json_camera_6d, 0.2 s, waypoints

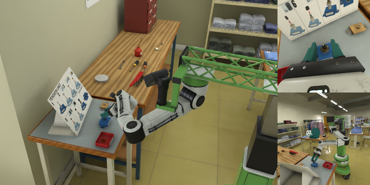R -222 135 1787, -75 32 57, 38 -49 78, 46. Base. Camera 1171, 3 -84 -54
{"arm": {"position": [-0.222, 0.135, 1.787], "rotation": [-0.534, -0.808, -0.248, 0.381, -0.492, 0.782], "gripper": 0.046}, "base": [0.000, 0.000, 0.000]}

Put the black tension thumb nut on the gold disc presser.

{"arm": {"position": [-0.217, 0.118, 1.781], "rotation": [-0.616, -0.766, -0.182, 0.381, -0.493, 0.782], "gripper": 0.046}, "base": [0.000, 0.000, 0.000]}
